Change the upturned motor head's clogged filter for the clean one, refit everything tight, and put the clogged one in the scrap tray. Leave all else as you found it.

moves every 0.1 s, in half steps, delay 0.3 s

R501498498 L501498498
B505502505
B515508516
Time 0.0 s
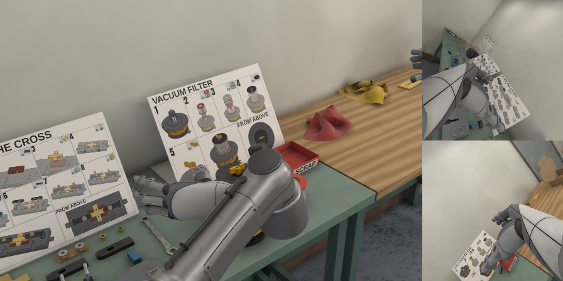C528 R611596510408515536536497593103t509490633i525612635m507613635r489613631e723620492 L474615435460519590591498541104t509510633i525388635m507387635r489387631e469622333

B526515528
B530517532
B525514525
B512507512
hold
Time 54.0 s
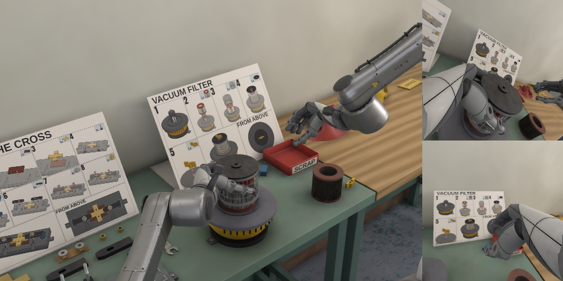C528 R550653537443581514486474595035t514525634i525575636m506576635r489577631e646561495 L505661498575539554558501419097t509510633i525398636m507397636r489399632e458659370

R573518513499480470500e554508499 Lt496481503
R576518510499478470500e569526510 Lt496481503
R577518509499478470500e582542516 Lt496481503
R576524510498478469500e573550516 Lt496481503
R570530508499478467500e559550517 Lt496481503
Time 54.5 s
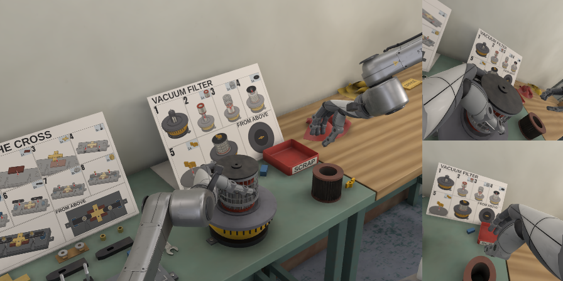C528 R571658541466594505461481590033t514525634i525575636m506576635r489576631e665565495 L505661498575539554558501419097t509510633i525398636m507397636r489399632e458659370

R560542504499480470500e548556524 Lt496481503
R550558501500482476500e537564530 L500498497t496481503
R541572499499486480500e522562533 Lt496481503
R527576497499490486500e504554532 Lt496481503
R512568495499494492500e492544530 Lt496481503
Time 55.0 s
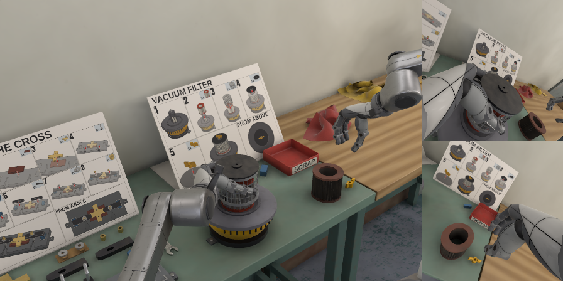C528 R589669543492600501442495581033t514525634i525575636m506576635r489576631e682579500 L505661498575539554558501419097t509510633i525398636m507397636r489399632e458659370

R507552495500496494500e492536525 Lt496481503
R504530495e494526516 Lt496481503
R501512496 Lt496481503
Lt496481503
Lt496481503
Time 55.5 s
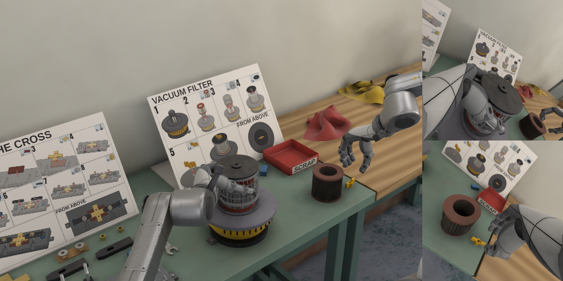C528 R593685543500600499437501578033t514525634i525575636m506576635r489576631e683590506 L505661499575539554558500419097t509510633i525398636m507397636r489399632e457659370

Lt496481503
Lt496481503
Lt496481503
Lt496481503r501504500
Lt496481503
Lt496481503
Lt496481503
R500498497 L498498496t496481503
Lt496481503
Lt496481503
Lt496481503
Lt496481503
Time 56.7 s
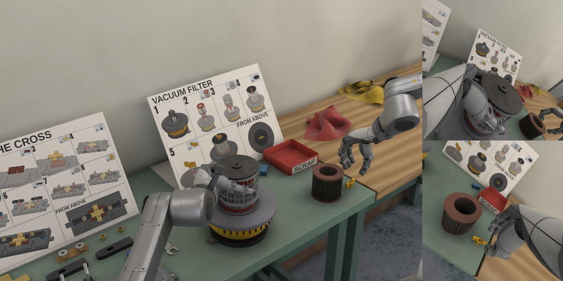C528 R593686543500600499437500578033t514525634i525575636m506576635r489576631e683591507 L505661498575539554558501419097t509510633i525398636m507397636r489399632e457659369

R500498497 Lt496481503
R498500496500494500500 L501504498t496481503
R497500495500488500500e503514505 L503510500499500502500t496481503
R495504493501480498500 L501516498t496481503
R497508492502474501500e510522506 L501516498t496481503
R495508490502470501500e510522506 L500516497t496481503
R495510493500472500500e508526509 L501514498t496481503
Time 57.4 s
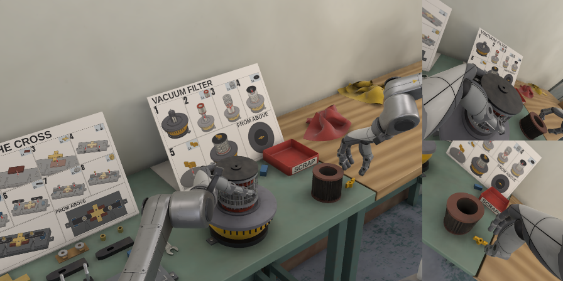C528 R592686542500600499433501574033t514525634i525575636m506576635r489576631e684593507 L505662498574540554558501419097t509510633i525398636m507397636r489399632e458660369

R495522493500482500500e499530513 L501508498t496481503
R497538495500492503500t500501500i500498500m500498500r500499500 L501502498t496481503
R497538495t501504500i500494500m500495500r500495500 Lt496481503
R498526496i500494500m500495500 Lt496481503
R501512496500500500500t501504500i500494500m500495500r500495500 Lt496481503
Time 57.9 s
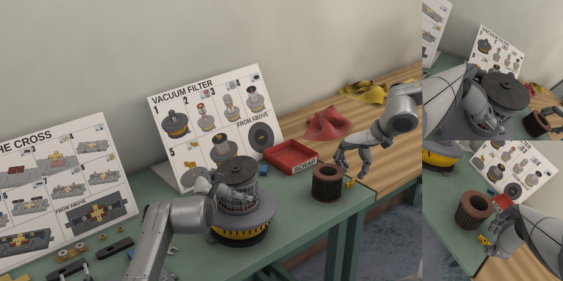C528 R591692541500600500418500557033t514526634i525575636m506575635r489576631e685599509 L505667499574540554558500419097t509510633i525398636m507397636r489399632e458662369

Rt501504500i500494500m500495500r500495500 Lt496481503
Ri500494500m500495500r500495500 Lt496481503
Rt501503501i500494500m500495500r500495500 Lt496481503
Rt501503501i500493500m500495500r500495500 Lt496481503
Rt501504500i500493500m500495500r500495500 Lt496481503
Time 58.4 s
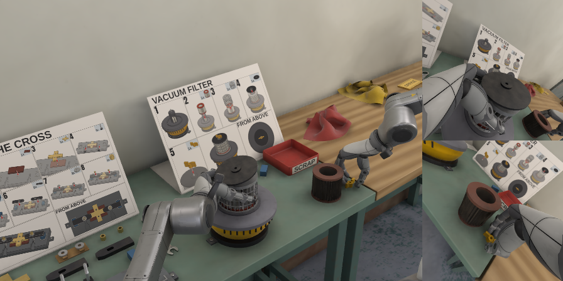C528 R591696540500600500418500557019t515531634i525566636m506568636r489569631e684600510 L505666499574540554558500419097t509510633i525398636m507397636r489399632e458662369

Rt501507500i500493500m500494500r500495500 Lt496481503
Rt500502500i500498499m500494500r500495500 Lt496481503
R501500498t501504499i499496498m500499499r500495500 Lt496481503
Rt501511496i498492497m500498498r500493500 Lt496481503
R500500497t502519494i498489497m500497498r500493500 Lt496481503
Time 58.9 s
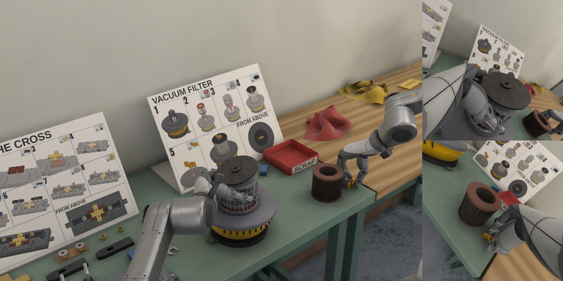C528 R591696540500600500418500557009t516534635i526559637m506560636r489561631e684600510 L505666499574540554558500419097t509510633i525398636m507397636r489399632e458662369

Rt502522492i497486495m500494497 Lt496481503r500504501
Rt502522493r500496498 Lt497481503
Rt502522493r500495498 L501494498t497481503
Rt502522493 L501488498t497481503r500502500
Rt502522493m499496498r500497498 L500484497t497481503
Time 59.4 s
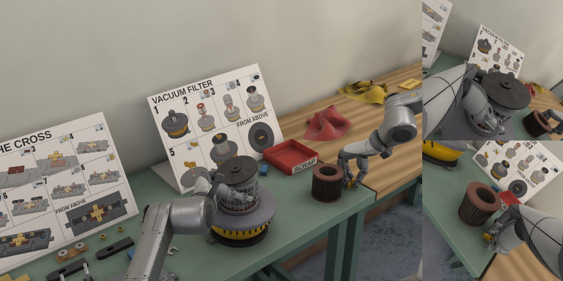C528 R591696540500600500418500557007t516535635i525557636m507559635r489555632e684600510 L505666499574540554558500419097t509510633i525398636m507397636r489399632e458662369

Rt502522493r500496498 L500482497t497481503
Rt502522493 L501484498t497481503
Rt502522493r501497499 L503486497t497481503r500503500
Rt502522493 L503490497t497481503
Rt502522493r500496498 L501492498t497481503
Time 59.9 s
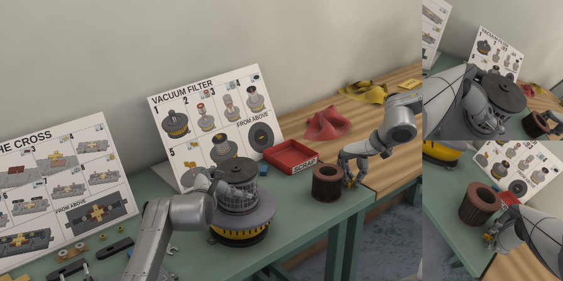C528 R591696540500600500418500557007t516535635i525557636m506559635r488554632e684600510 L505663499574540554558500419097t509510633i525398636m507397636r489399632e458660370

Rt502521493 L501494498t497481503
Rt502521493 Lt497481503
Rt502521493 Lt497481503
Rt502521493 Lt497481503
Rt502521493 Lt497481503
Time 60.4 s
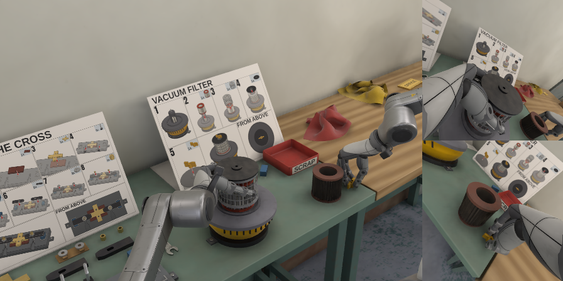C528 R591696540500600500418500557007t516535635i525557636m506559635r488554632e684600510 L505662499574540553558500419097t509510633i525398636m507397636r489399632e458660370

Rt502521493 Lt497481503
Rt501521493 Lt497481503
Rt501521493r501496498 Lt497481503
Rt501521493 Lt497481503
Rt501521493i497488495 L501500498t497481503
Rt501522493m500497499 L501502498t497481503
Rt501521493r500497498 L501504498t497481503i499509501
Rt501521493i498487495 L503506497t497481503
Rt501521493 L501508496t497481503
Rt501521493 L500510497t497481503
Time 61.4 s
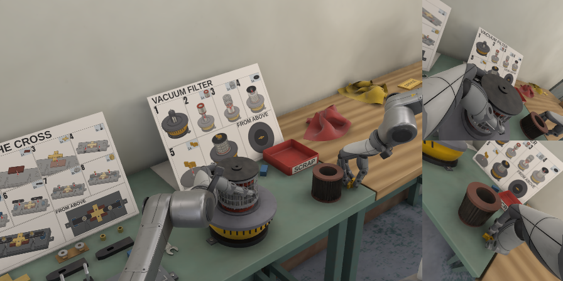C528 R591696540500600500418500557007t516535635i524558636m506559635r489554631e684600510 L505663499574540554558500419097t509510633i525398636m507397636r489399632e458660370

Rt501521493 L500512497t497481503
Rt501521493 L500512497t497481503
Rt501521493 L501508498t497481503
Rt501521493 Lt497481503
Rt500521493 Lt497481503
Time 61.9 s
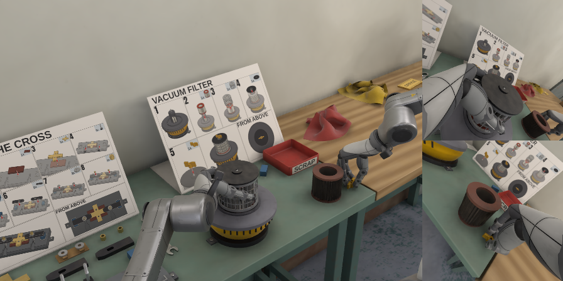C528 R591696540500600500418500557007t516535635i526557636m506559635r488554631e684600510 L505666499574540553558500419097t509510633i525398636m507397636r489399632e458662369

Rt500521493 Lt497481503
Rt500521493 Lt497481503
Rt500521493 Lt497481503
Rt500521493 Lt496481503
Rt500521493 Lt496481503
Rt500521493 Lt497485503i500507501m500508500
Rt500521493 Lt499494501i500503500m500503500r500501500
Rt500521493 Lt500500501i500499500m500499500r500499500
Rt500521493 Lt500501500
Rt500521493 Li500499500m500499500r500499500
Rt500521493 Lr500499500
Rt500521493 Lt500499500i500498500m500498500r500497500
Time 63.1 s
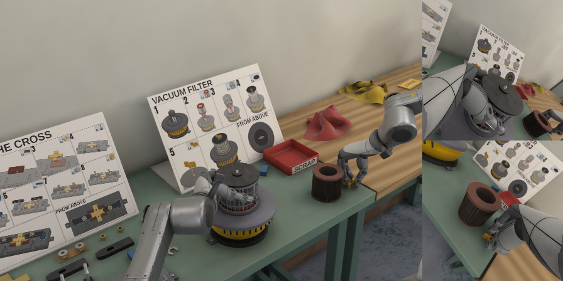C528 R591696540500600500418500557007t516535635i526557636m506559635r488554631e684600510 L505667499574540554558500419102t508514632i525396635m507395636r489398632e458662369

Rt500521493 Lt500503498i500492499m500492500r500492500
Rt500521493 Lt499506495i499487496m500487497r500487497
Rt500521493 Lt499509495i500487495m500487495r500486495
Rt500521493 Lt499509496i500489494m500489493r500487493
Rt500521493 Lt499505498r500491495
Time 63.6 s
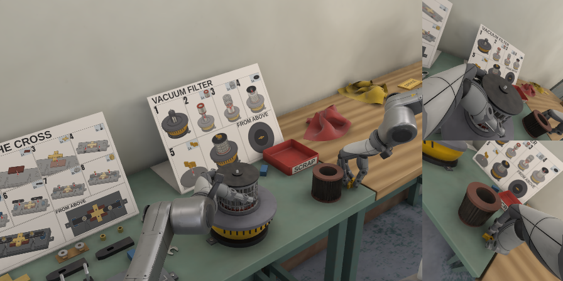C528 R591696540500600500418500557007t516535635i526557636m506559635r488554631e684600510 L505667499574540554558500419104t508517630i525387634m507387635r489389631e458662369

Rt500521493 Lt500501499
Rt499521493 Lt500498500
R501496498t499521493 L498498496
R501478498t499521493 L488492487
R500454497t499521493 L473484476
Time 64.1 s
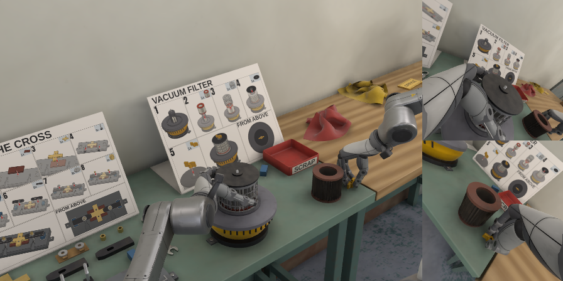C528 R591696540500600500418500557007t516535635i526557636m506559635r488554631e684600510 L505667499574540554558500419104t507522626i525376628m507376628r489375624e458662369

R497426495t499521493 L455476463
R492406493t499521493 L439470452502500501500
R476402485500498500500t499521493e499472489 L431464445
R457408476500494500500t499521493e479468497 L428464445500500500500
R435428468500488500500t499521493e455470509 L427464447
